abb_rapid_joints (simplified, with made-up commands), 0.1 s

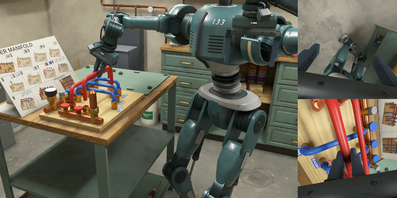R joints 90 54 -88 116 69 -106 30, 451 -290 1031, 21 -38 -90, 44 -79 43, 15. L joints 129 78 -89 129 -57 115 -87, 270 309 1186, 0 1 -100, 58 -82 0, 110. Torso joints 430. Base. Camera 968 781 1399, -55 -74 -39, -81 59 0
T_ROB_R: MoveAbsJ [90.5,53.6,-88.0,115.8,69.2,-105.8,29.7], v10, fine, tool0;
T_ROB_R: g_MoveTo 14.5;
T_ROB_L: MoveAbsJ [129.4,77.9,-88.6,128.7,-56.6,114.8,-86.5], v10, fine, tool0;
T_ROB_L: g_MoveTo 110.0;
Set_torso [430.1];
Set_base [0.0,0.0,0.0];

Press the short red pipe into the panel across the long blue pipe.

T_ROB_R: MoveAbsJ [89.3,52.7,-88.6,115.6,68.2,-104.8,30.7], v150, fine, tool0;
T_ROB_R: g_MoveTo 7.6;
T_ROB_L: MoveAbsJ [129.4,77.9,-88.6,128.8,-56.6,114.8,-86.5], v10, fine, tool0;
Set_base [0.1,0.1,0.0];
